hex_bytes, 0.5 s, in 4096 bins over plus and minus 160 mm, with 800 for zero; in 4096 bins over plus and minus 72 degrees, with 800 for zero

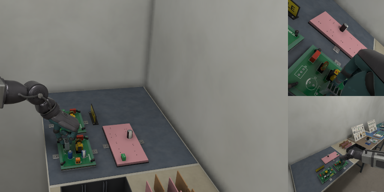R -224 697 985, -8 100 -2, 95 8 31, 0, tips 15 35 122, 16 61 122, 7 32 70, -8 29 64, -17 31 56. Base. Camera 758, 3 45 89, 100 -8 0

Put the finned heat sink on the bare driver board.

8017FE85280D7FD80FFFF800800800800800800800800800800800800800800800800800800
